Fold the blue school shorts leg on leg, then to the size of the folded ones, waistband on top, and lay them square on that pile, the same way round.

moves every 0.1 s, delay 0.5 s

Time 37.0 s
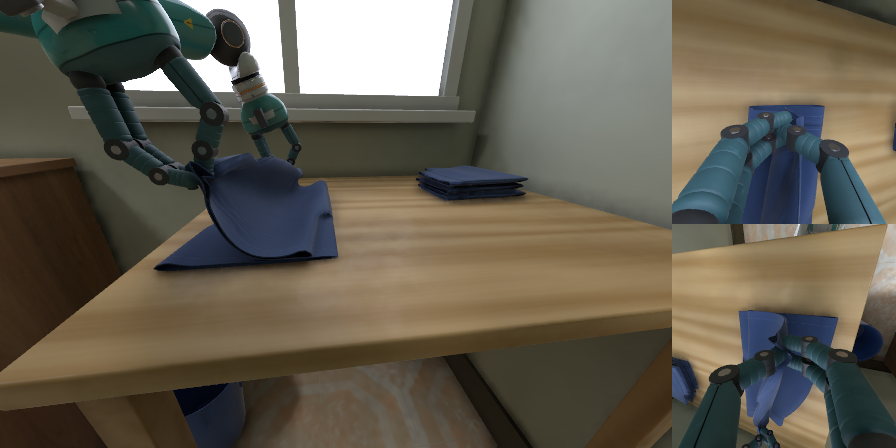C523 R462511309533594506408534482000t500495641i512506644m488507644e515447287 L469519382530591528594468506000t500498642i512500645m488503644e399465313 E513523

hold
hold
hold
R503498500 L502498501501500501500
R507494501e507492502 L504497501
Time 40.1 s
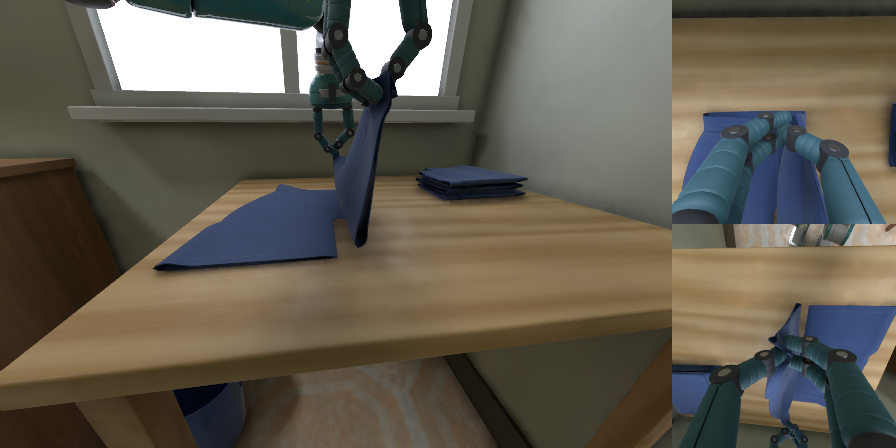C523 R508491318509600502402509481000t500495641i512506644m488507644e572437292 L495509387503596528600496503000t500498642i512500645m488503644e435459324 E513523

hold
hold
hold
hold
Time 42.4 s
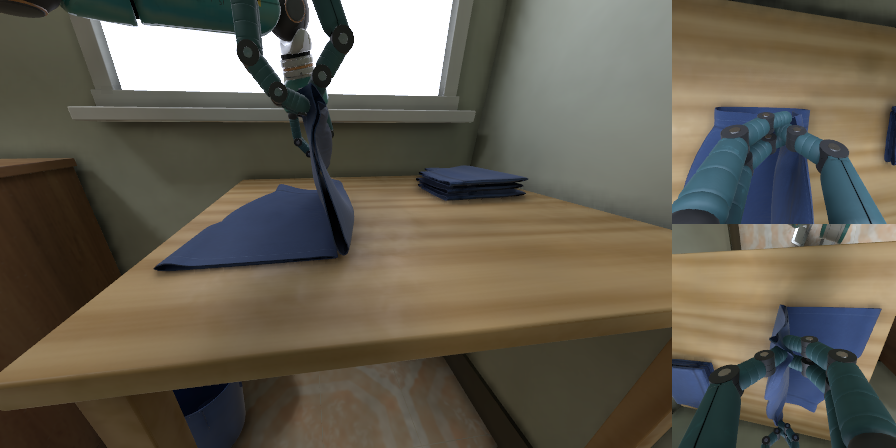C523 R489494314520598503404520482000t500495641i512506644m488507644e550437294 L484511385515595527598482509000t500498642i512500645m488503644e418462322 E513523

R480520496501500496500 L488510498501500494500
R481519496501500496500 L489509498500500494500
R481519496501500496500 L490509498500500494500
R483518497501500496500 L491508498500500495500
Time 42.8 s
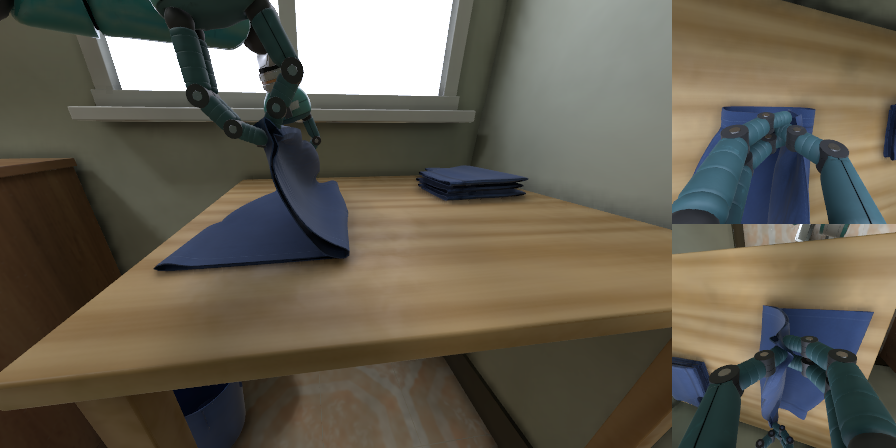C523 R479501312527596505406528482000t500495641i512506644m488507644e535439293 L478515384525593528596472509000t500498642i512500645m488503644e408465318 E513523

R485517498501499497500 L492507498500500496500
R488515498501499498500 L493506499500500497500
R490514498501500498500 L494505499501500497500
R491511498501500498500 L495504499501500497500
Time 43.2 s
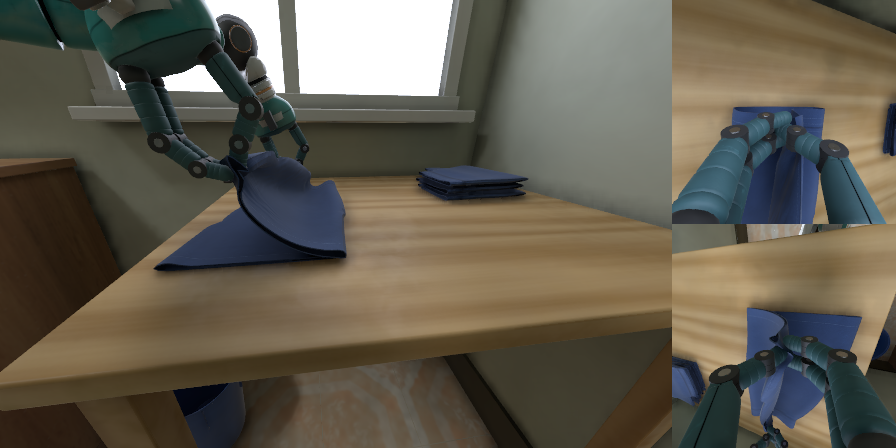C523 R470509311534594506408535483000t500495641i512506644m488507644e522445290 L473520383533590529593463508000t500498642i512500645m488503644e400468314 E513523

R492510498500500498500 L496504499500500498500
R493508499 L497503500
R495508499500500499500 L498503500500500499500
R496507499501500499500 L498502500500500498500
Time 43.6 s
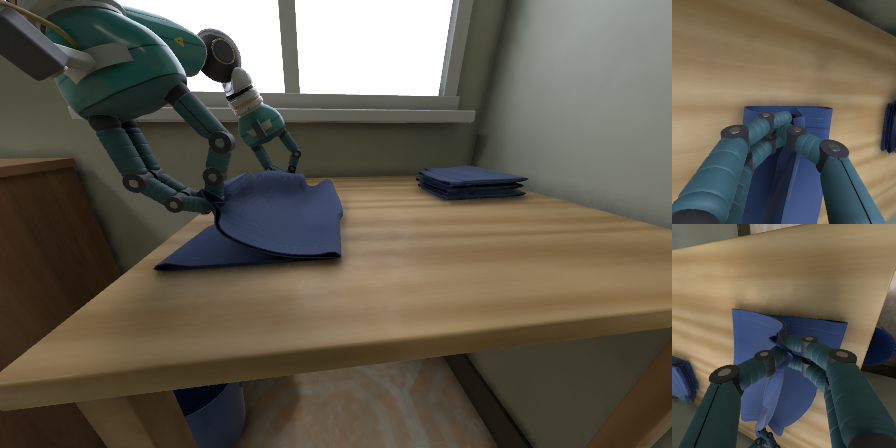C523 R463518309539592508410540483000t500495641i512506644m488507644e510452285 L469523382539587529590457508000t500498642i512500645m488503644e395470311 E513523

R496506499501500499500 L498502499
hold
hold
L500500500
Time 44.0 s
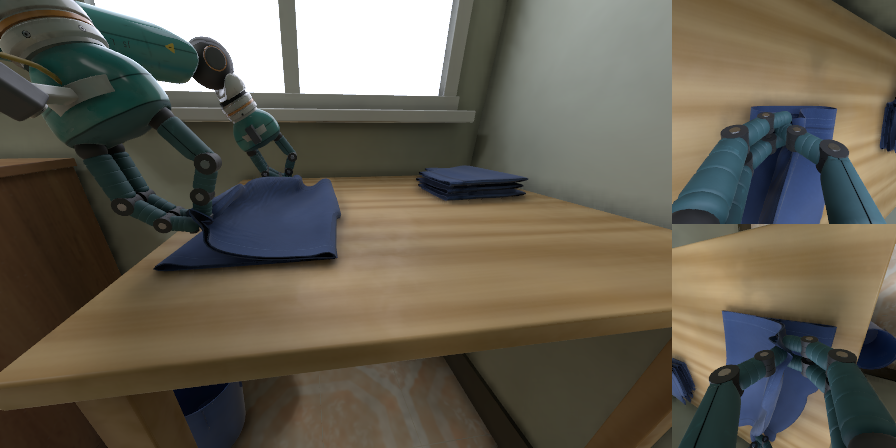C523 R460521309541591508411542483000t500495641i512506644m488507644e506455282 L468524382541586530589455508000t500498642i512500645m488503644e393471310 E513523

hold
hold
R498500500 L499500500
R497501500500500499500 L497501500500500499500
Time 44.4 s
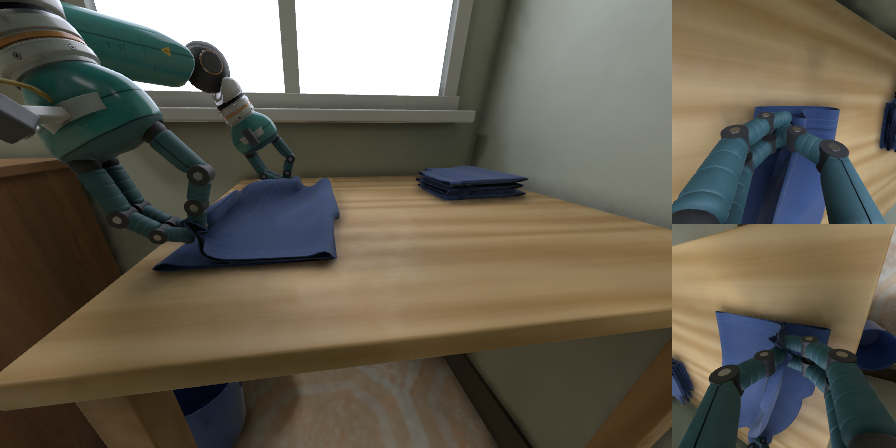C523 R459524308543590508412543483000t500495641i512506644m488507644e504457281 L467525382543585530588453508000t500498642i512500645m488503644e392471309 E513523

R496502499 L495501500500500498500
R496502499 L494501500500500498500
R495502499 L493501500501500498500
R494503499500500499500 L493502500501500497500
R494503498 L493502499500500497500
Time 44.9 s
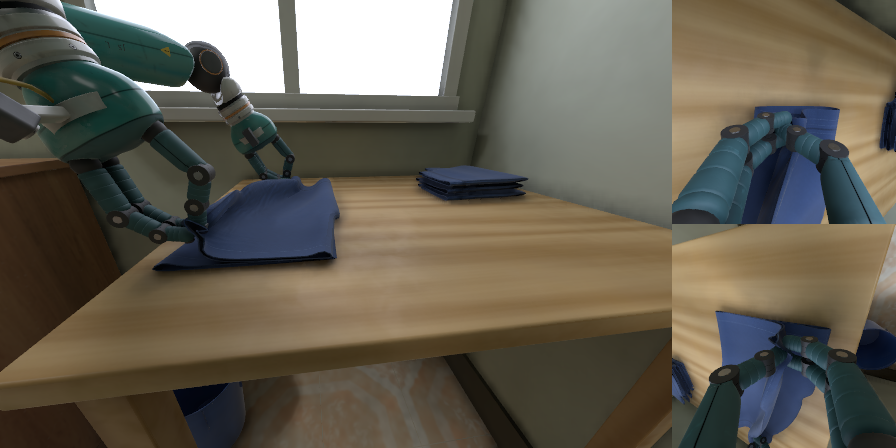C523 R458524308543590508411543483000t500495641i512506644m488507644e503457280 L467525382543585530588453508000t500498642i512500645m488503644e392471309 E513523

R496502499 L492502499500500498500
R498501500 L495501500500500498500
L497501500
hold
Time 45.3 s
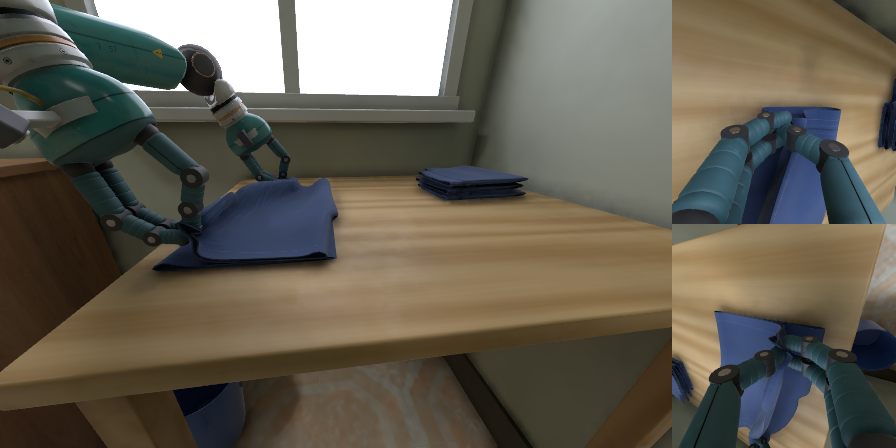C523 R457525308543590508412544483000t500495641i512506644m488507644e500459278 L464526382545584530587451507000t500498642i512500645m488503644e390471307 E513523

hold
hold
hold
hold
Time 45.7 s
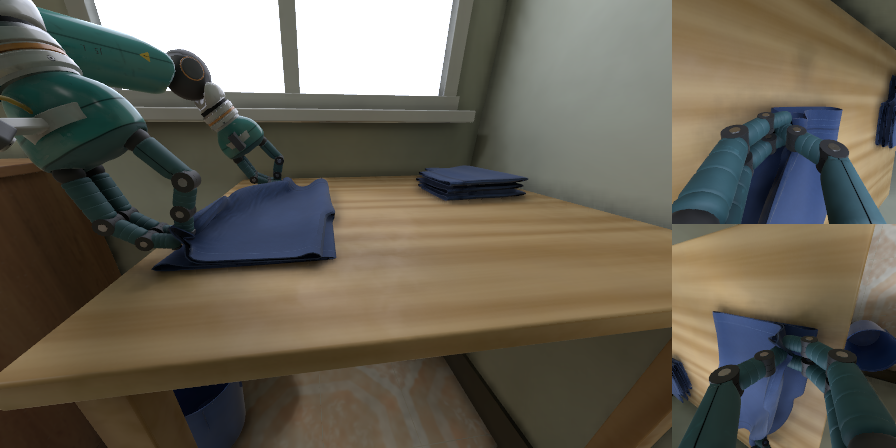C523 R455525308544589508412545483000t500495641i512506644m488507644e497461275 L462526382548582530585447507000t500498642i512500645m488503644e388472305 E513523

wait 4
R501500500
R503499500 L501500500
R505499501 L501500501
R506499502 L501500501
R506500502 L502500501
R506500501
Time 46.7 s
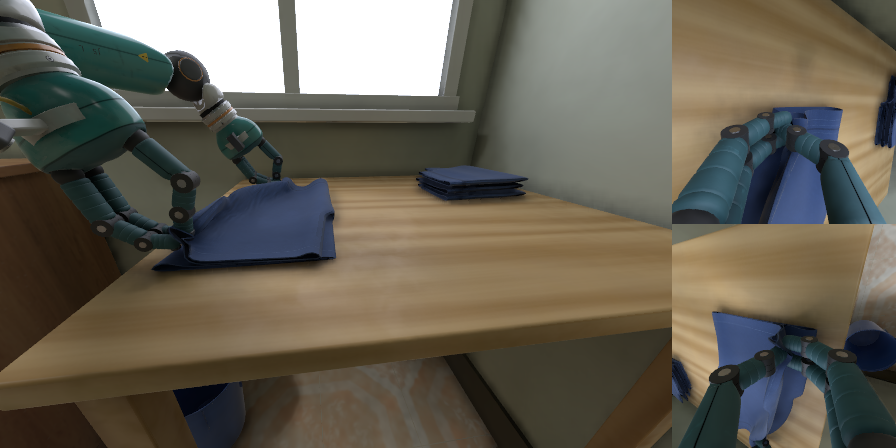C523 R455526308544589508412545483000t500495641i512506644m488507644e497461275 L461526382549582530585447507000t500498642i512500645m488503644e387472305 E513523

R505499501
R503499501 Lm500505497
R501499501500500501500t500515492i500487494m500486493 L500500500500500501500t500498498i500503498m500500499
R499499500t500499500i500500499m500499499 L499499500500500502500t500504501i500498500m500495501
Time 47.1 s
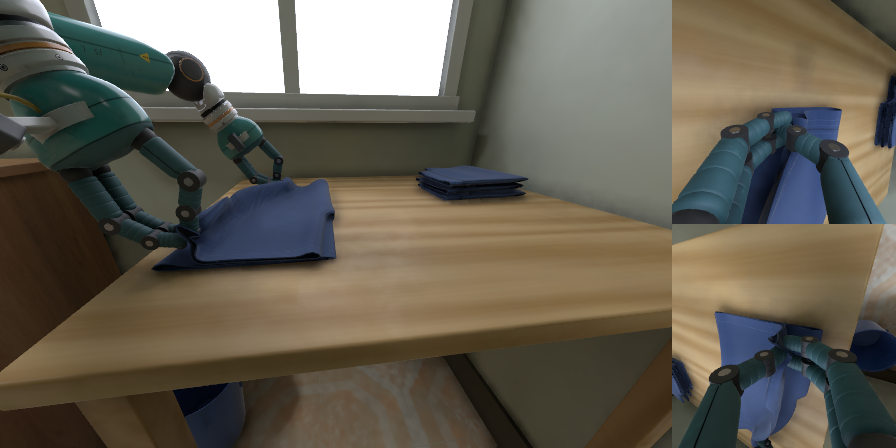C523 R457525308544589508412545483000t500495641i512506644m488507644e500460278 L462526382549582530585447507000t500498642i512500645m488503644e388472305 E513523

R499499499500500502500t500488504i500510502m500509502 L498499500500500502500t500518503i500485502m500482503
R498499499499500502500t500487504m500509502 L497499500500500502500t500511504i500492502m500488503
R498499500499500502500t500484504i500513502m500513502 L498499500500500503500t500520504i500485502m500480503
R498499500499500502500t500493501i500507501m500506501 L498498499t500513505i500494501m500486504
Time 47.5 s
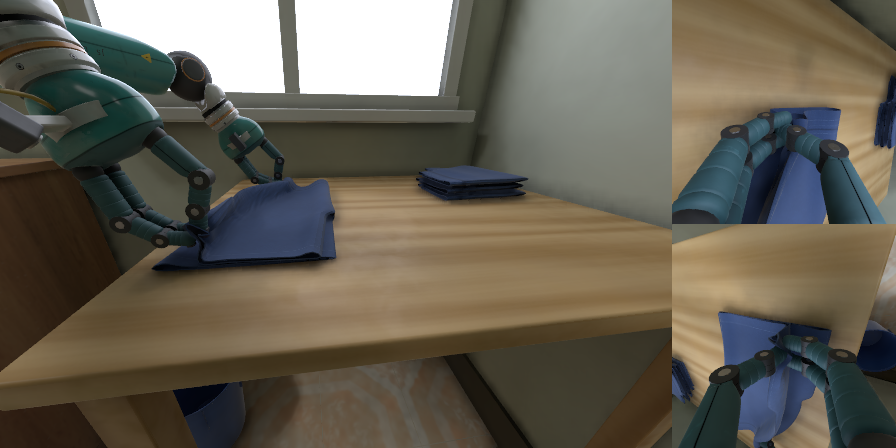C523 R459525309544589508412545483000t500495641i512506644m488507644e503459280 L462526382549582530585447507000t500498642i512500645m488503644e388472306 E513523

R498499500500500502500t500495500i500506500m500506500 L499498499500500502500t500520504i500489500m500480504
R498499499500500502500t500496500i500504500m500504500 L498499500499500502500t500506501i500496500m500494501
R498499499500500502500i500504500m500504500 L498499500499500503500t500508500i500492500m500492500
R498499500499500502500t500496500i500504500m500504500 L498499499500500503500t500504500i500496500m500496500
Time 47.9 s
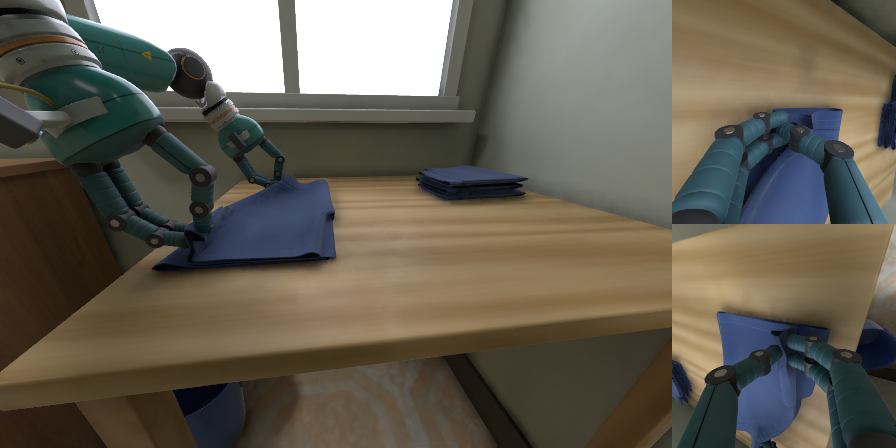C523 R458524309542591508411543483009t500487644i512513645m488513646e504458281 L461526382546583530586449507000t500501641i512493645m488500642e388471306 E513523

R498499500499500502500t500497500i500503500m500503500 L498499499500500502500t500506500i500493500m500493500
R498499499500500502500t500496500i500504500m500504500 L498499500500500502500i500496500
R498499499500500502500 L498499500500500502500t500505500i500495500m500495500
R498499500500500502500t500496500i500504500m500504500 L498499500500500502500t500504500i500496500m500496500
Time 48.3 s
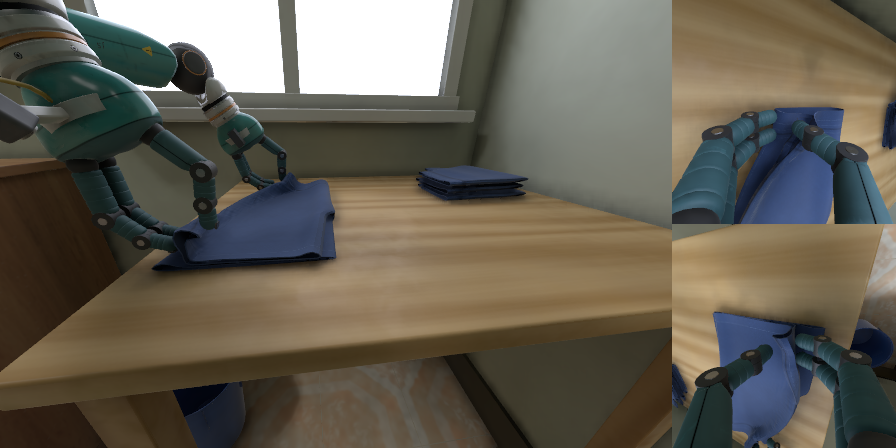C523 R457524308539592508410540483026t500478645i512521646m488521647e504458281 L461525382544585530588452508019t500519645i512483646m488483646e389470306 E513523

R498499500499500502500t500497500i500503500m500504500 L498498500500500503500t500505500i500495500m500496500
R498499500499500502500t500496500i500504500m500504500e502495500 L498498500500500503500t500504500i500496500m500496500
R498499500500500503500t500496500i500504500m500503500 L498499499499500502500t500504500i500496500m500496500
R498499500500500502500t500496500i500504500m500504500 L498499500499500502500t500504500i500496500m500495500
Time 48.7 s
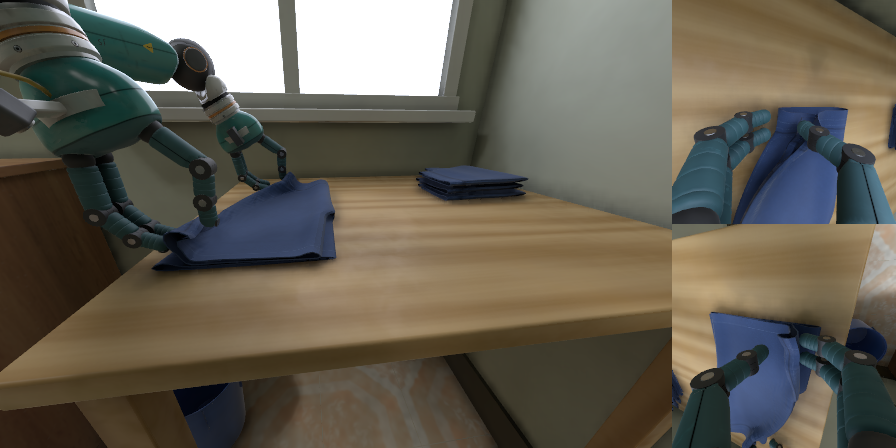C523 R456524308536593507409537483034t500474645i512525646m488525647e505457282 L459525382540587530589456508031t500524645i512477646m488477646e389470307 E513523

R498500499499500502500t500496500i500504500 L498500500500500502500t500504500i500496500
R498499499499500502500t500498500m500503500 L498499500500500502500
L499499499500500502500
hold
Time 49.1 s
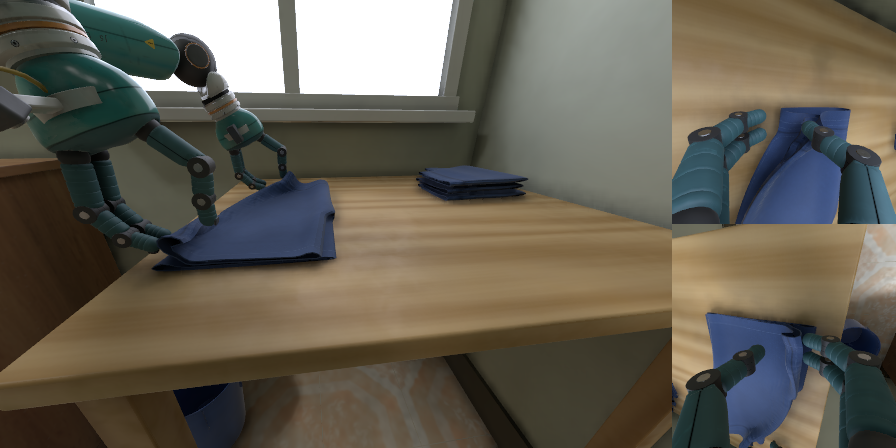C523 R455524308533594506408534482043t500470645i512529646m488530647e506457282 L459524381537588530591459508040t500529645i512472646m488472646e389469307 E513523

L500500500
hold
hold
R500497500 L499500500
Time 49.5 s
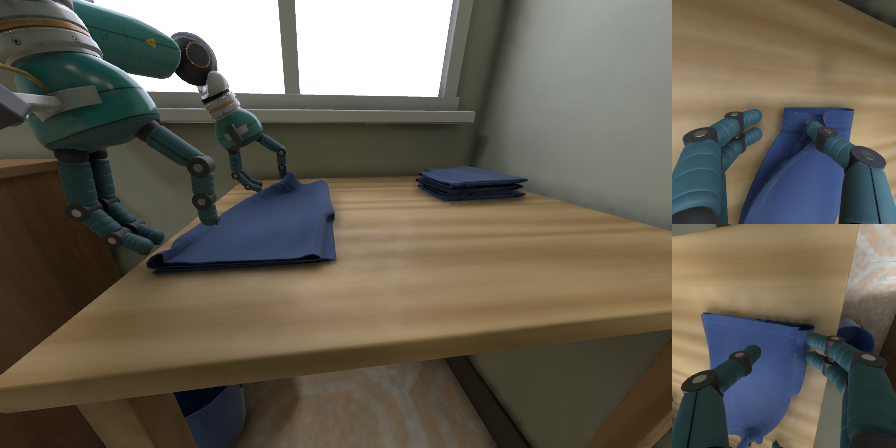C523 R454523308530595506406531482051t500465645i512534646m488533647e507456283 L457524381534589529592462508049t500534645i512468646m488468646e390468307 E513523

R500495500500500501500 L498500500
R500493500 L497499500500500501500
R500492500500500501500 L497499500m500499500
R500490500500500502500 L497499500
R501489500500500502500 L496499499499500501500t500501500i500499500
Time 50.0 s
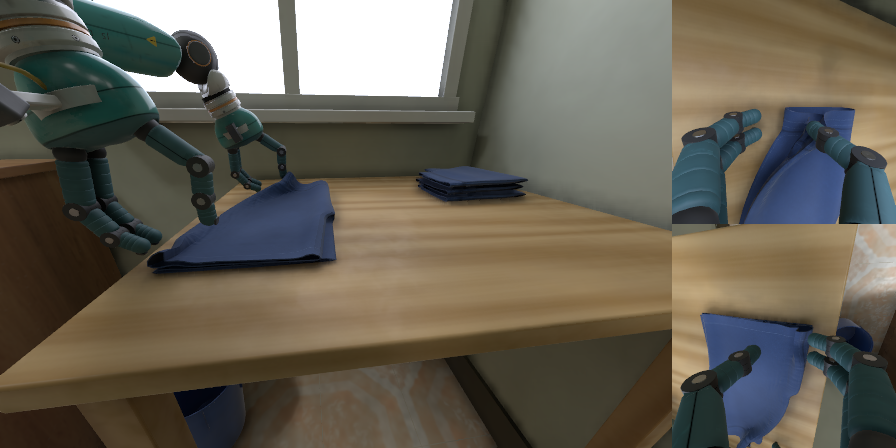C523 R454523308530595506406531482051t500465645i512534646m488534647e507456283 L457524381534590529592463508050t500534645i512467646m488467646e390468307 E513523

R501488501499500502500 L496498499
R501486501499500502500 L495497500500500502500m500499500
R502486501500500503500 L495496500500500502500t500501500i500499500
R503486502500501504500 L496495499499500502500t500501500i500499500m500499500
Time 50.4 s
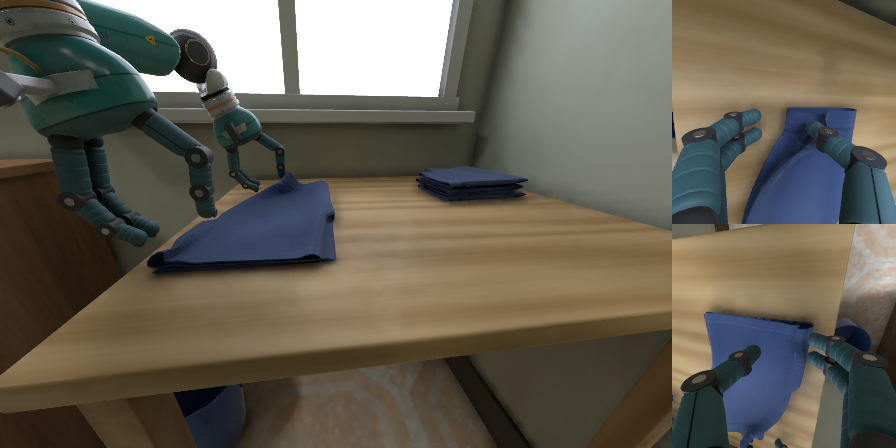C523 R454521308529596506406529482051t500465645i512534646m488534647e508454284 L456524381533590529593464508050t500534645i512467646m488467646e390468307 E513523

R506487505499502504500 L496494499499500502500
R511487509499503505500 L497493499499501502500
R517487514499504506500 L498492499499501502500
R523487518499505506500 L499491498499501503500
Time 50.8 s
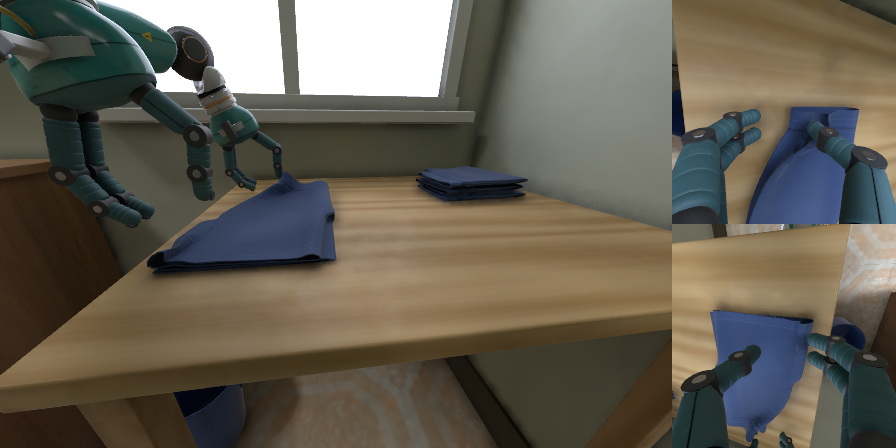C523 R454515308526597505405526482051t500465645i512534646m488534647e511451285 L455523381531591528593465508051t500535645i512467646m488467646e389467307 E513523

R529488523499505505500e533491511 L500490498498501503500
R532489526499504505500 L501489497498502503500
R536490528500504505500 L501489497498502503500
R537491529500503505500 L501488497498502503500
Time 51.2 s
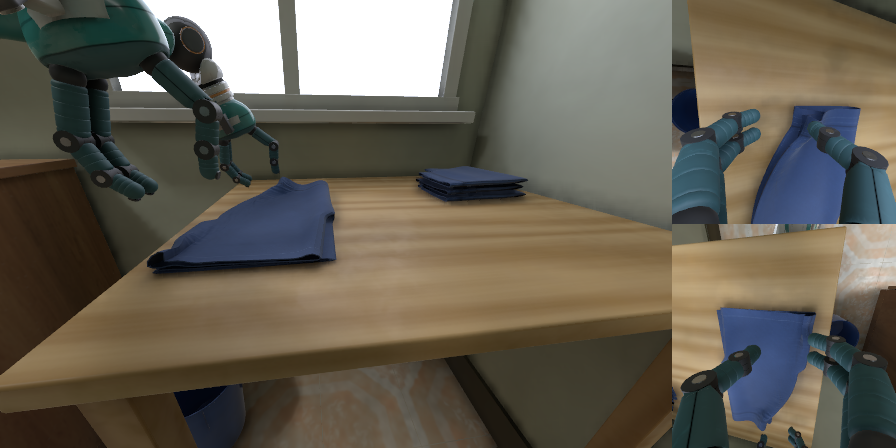C523 R457510310519598504403520484051t500465645i512534646m488534647e518448288 L453521380529592527594468508052t500535645i512466646m488466646e389466307 E513523

R536493529499503504500 L502488497498502503500e504491502
R534494528499503504500 L502489496498502503500
R531496526500503503500 L501490497498501502500
R528498523500502503500 L501492497498501502500
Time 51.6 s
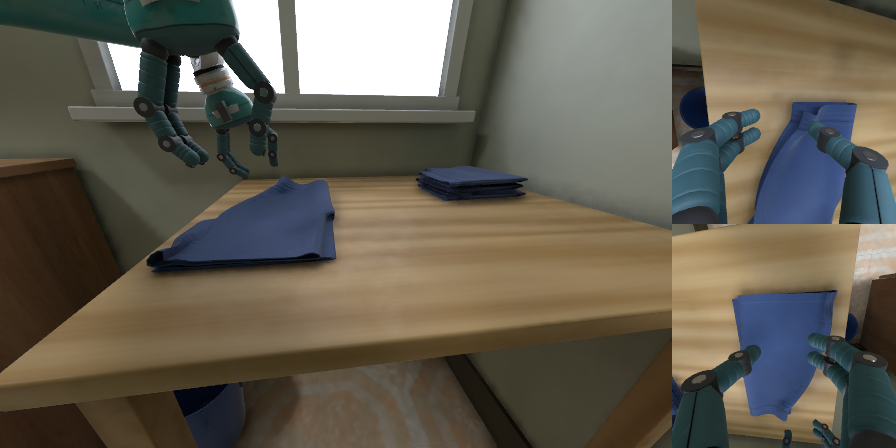C523 R469504320511599502401512491051t500465645i512534646m488534647e532445293 L453516379526594524596472507052t500535645i512466646m488466646e390464308 E513523

R524498519500502502500 L501492498
R521498517500502502500 L502493498499501501500
R517498514 L502494498
R515499512500501501500 L501495499500501501500
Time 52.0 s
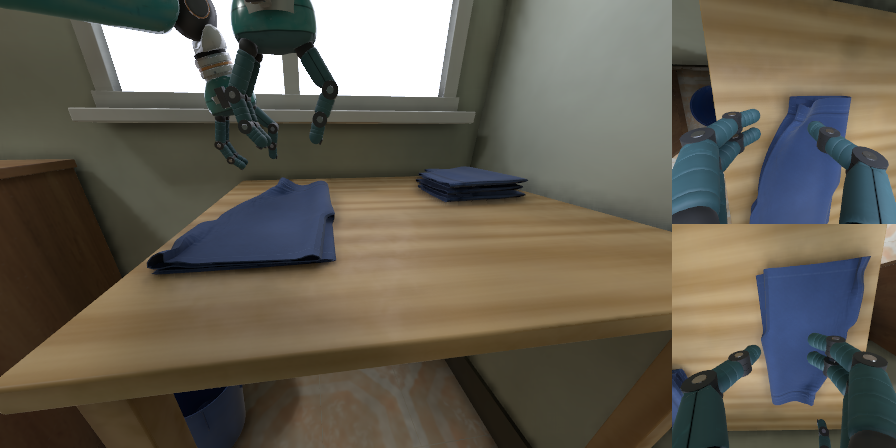C523 R484501332504600500400504496051t500465645i512534646m488534647e547445296 L453512378522595521597476505052t500535645i512466646m488466646e392461309 E513523

R509499507 L500497499
hold
hold
R499500500 L500500500
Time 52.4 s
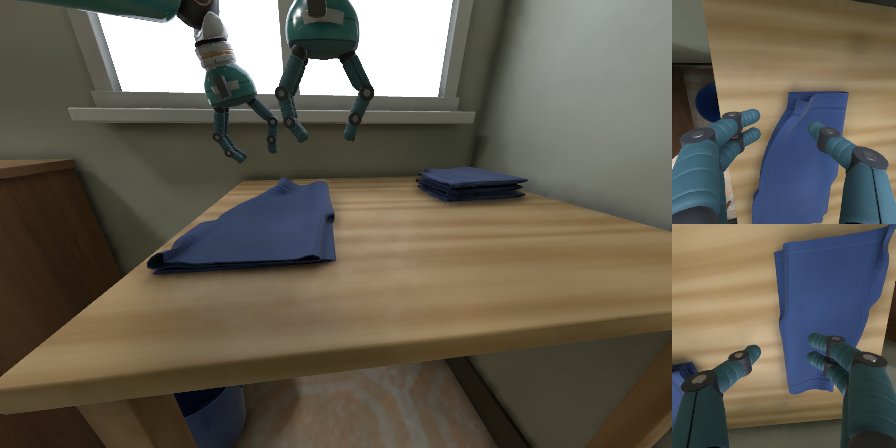C523 R495501341501600500400501499051t500465645i512534646m488534647e554447296 L454508377520596519598479504052t500535645i512466646m488466646e393460309 E513523

R500500500
R504500498 L502500500499502500500
R507501495 L503500501499504501500
R509501494e513497498 L505500501500505501500e503501502
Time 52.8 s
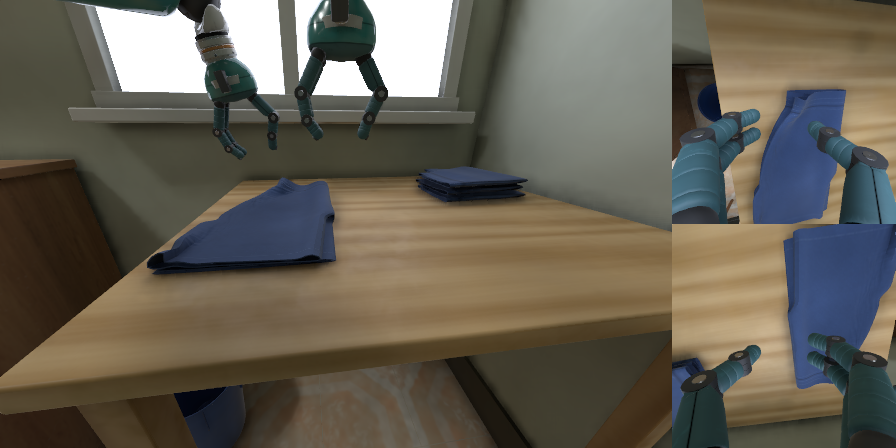C523 R499500344500600500400500500051t500465645i512534646m488534647e557447296 L454507376520596519598479503052t500535645i512466646m488466646e394459310 E513523

R510500493 L505501501500505501500
R511500492 L504500501500506502500
R511499492 L505498501500507502500
R513502492 L506502501500508502500
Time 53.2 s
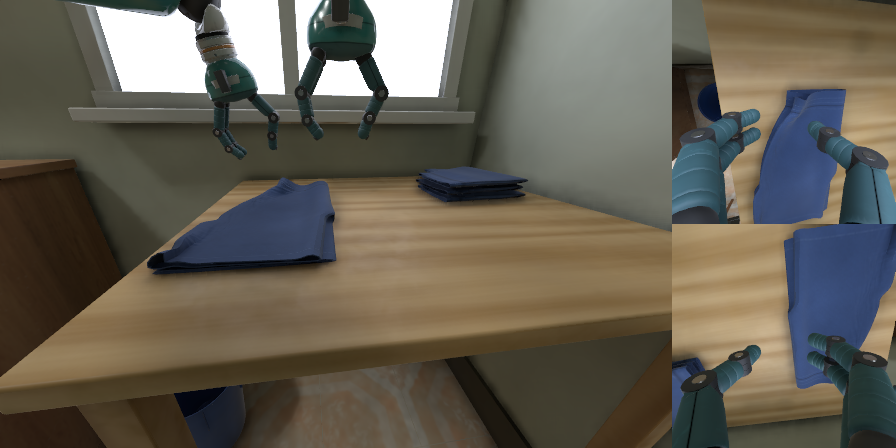C523 R500500344500600500400500500051t500465645i512534646m488534647e557447296 L454507376520596518598479502052t500535645i512466646m488466646e394459310 E513523

R514501491 L507502501500508502500
R516501490 L507501501499509502500
R518501488 L508501501499510502500
R519501488 L508502502500511502500
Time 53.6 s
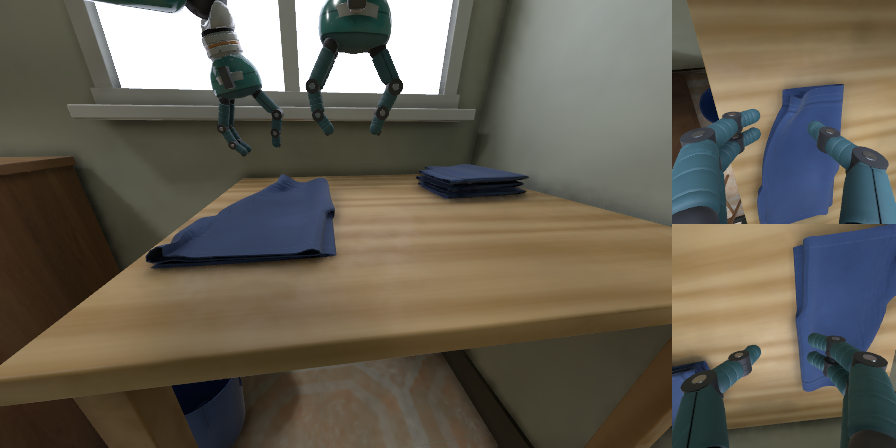C523 R504499341500600501400500500051t500465645i512534646m488534647e564444296 L456505377519597516598481494052t500535645i512466646m488466646e396458312 E513523

R520501487e522497493 L509503502500513503500
R520501486 L509503502499514503500
R521501486 L511503502499514503500
R522502486 L510505502499515504500
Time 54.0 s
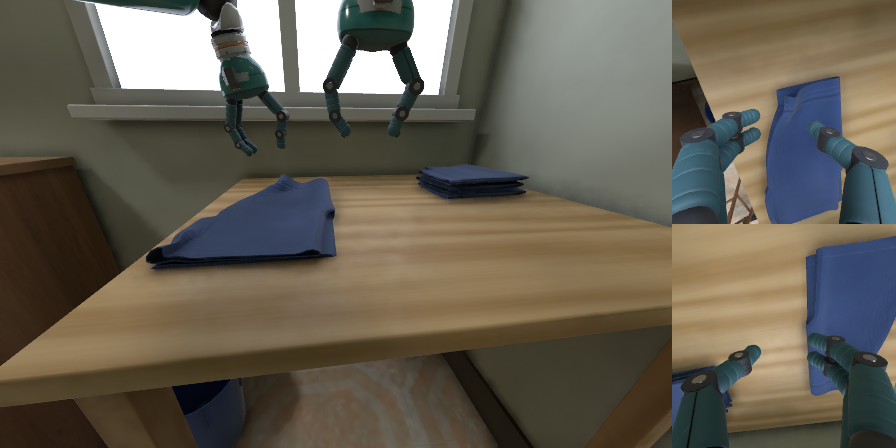C523 R510499337500600500400500500051t500465645i512534646m488534647e572445294 L459506377518597513597484482052t500535645i512466646m488466646e400459314 E513523

R522500486 L510504503500516504500
R521501486 L510504502500517504500
R520501487 L510504502499518504500
R519501488 L510505502499518504500
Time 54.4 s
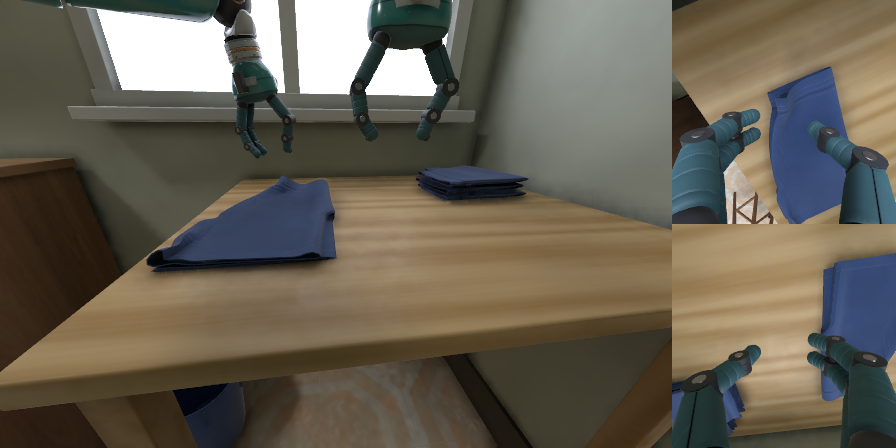C523 R520500330500600501400500500051t500465645i512534646m488534647e584445290 L463508378517598508592487462052t500535645i512466646m488466646e406460317 E513523

R517501489e516497489 L510506502499518504500
R515501491 L509506503499518504500
R513501492 L508506503499519504500
R511502493 L508507502500518504500
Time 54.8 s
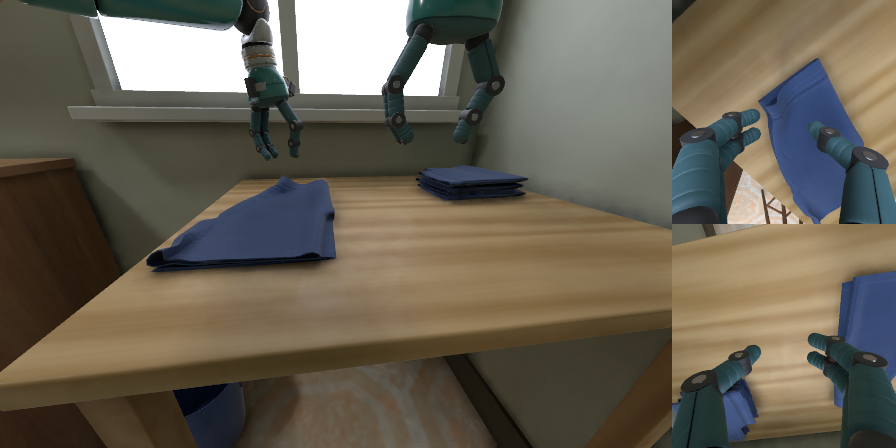C523 R528501325500600501400500500051t500465645i512534646m488534647e592445287 L467509378513599504582492443052t500535645i512466646m488466646e412461320 E513523

R509501495 L507506502500517504500
R508501495 L506506502499516503500
R507501495 L505506502499514502500
R506501496 L504507502499511501500
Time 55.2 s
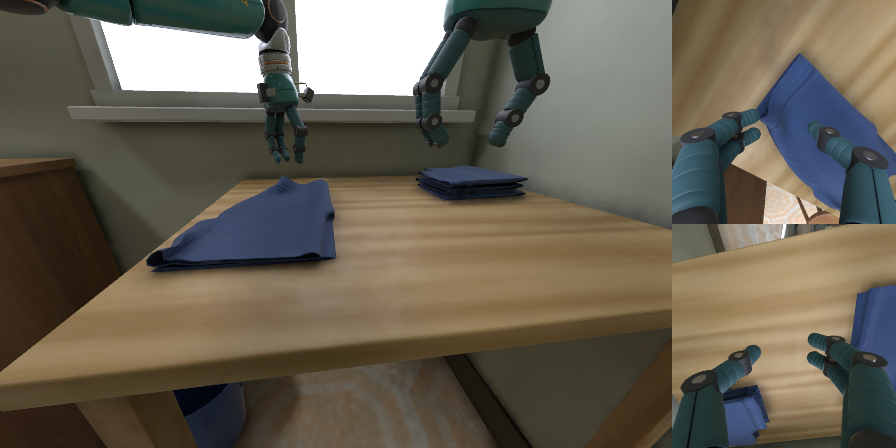C523 R535501320500600501400500500051t500465645i512534646m488534647e599445282 L471512379508600499564494423052t500535645i512466646m488466646e420461322 E513523

R506501497 L504507502498508500500
R505501497 L504507501498507500500
R504501498 L503507501499506500500
R503501498 L502506501499506499500
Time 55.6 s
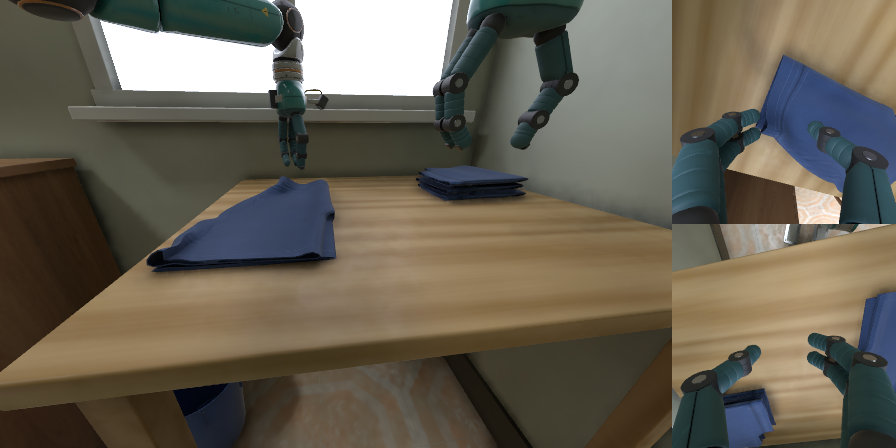C523 R540502318500600500400500500051t500465645i512534646m488534647e603445279 L474514380502600497542496409052t500535645i512466646m488466646e427462324 E513523

R503501498 L502506502499505499500
L502505502499505499500
R502500500 L501505501499504500500
R501500500 L501505501499504500500
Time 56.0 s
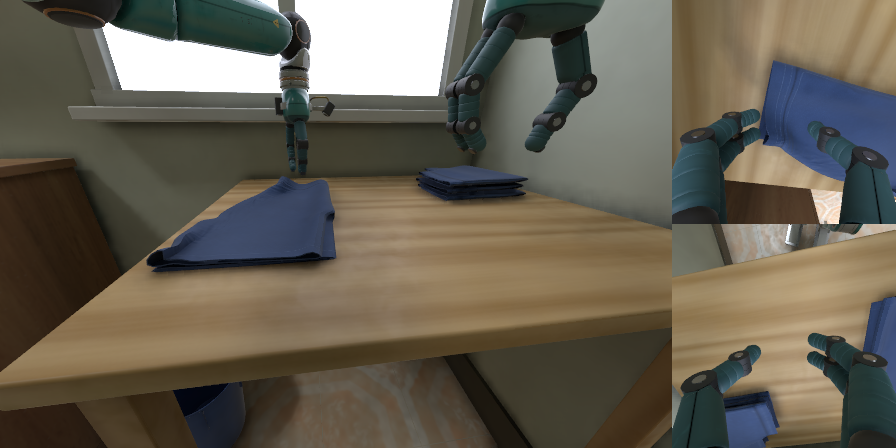C523 R542502316500600500400500500051t500465645i512534646m488534647e606445277 L476517381501600494528494404052t500535645i512466646m488466646e432463324 E513523

R501501499 L501505501499503500500
L501504500499503500500
L501503500499503500500
L501503501500503500500
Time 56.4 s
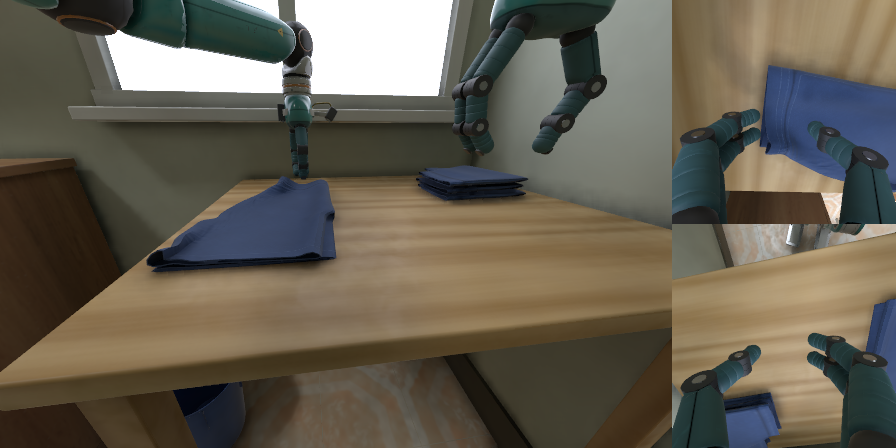C523 R543502315500600500400500500051t500465645i512534646m488534647e607446276 L477520381501600492520492402052t500535645i512466646m488466646e434465324 E513523

L500503501500502500500
hold
hold
hold
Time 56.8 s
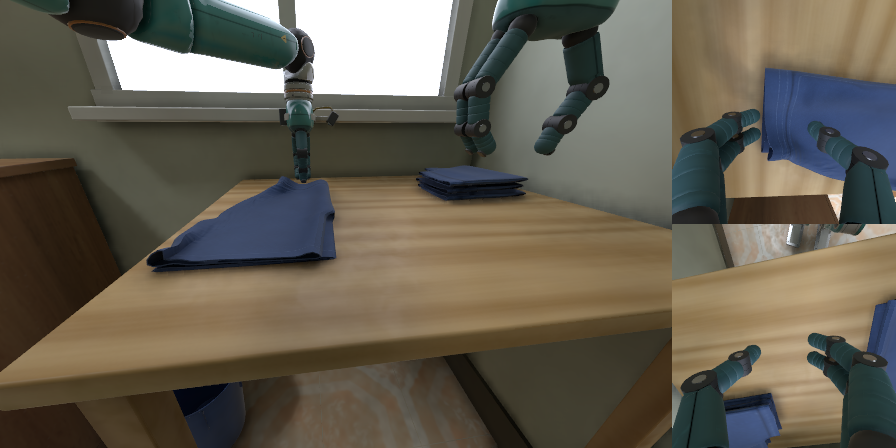C523 R544503315500600500400500500051t500465645i512534646m488534647e607446276 L477522382501600491515491402052t500535645i512466646m488466646e436466325 E513523

L500501500
L500503500
L500506500
L500507500
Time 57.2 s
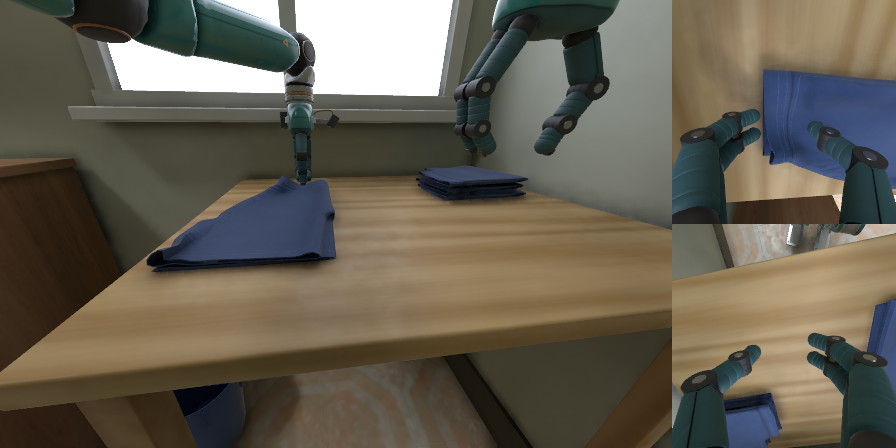C523 R544503315500600500400500500051t500465645i512534646m488534647e607446276 L477523382501600490513490401052t500535645i512466646m488466646e437466325 E513523

L500508501
L500509501
L500509500
L500508500
L500506500
